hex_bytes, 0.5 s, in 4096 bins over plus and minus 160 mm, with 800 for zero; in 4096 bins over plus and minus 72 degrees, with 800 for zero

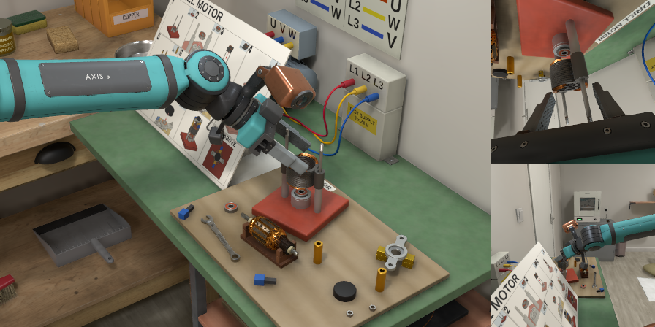R 97 717 1072, 79 61 -11, 13 1 99, 63. Camera 853, 0 56 83, 100 0 0

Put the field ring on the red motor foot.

6B97BD6ED64880C6B16E6
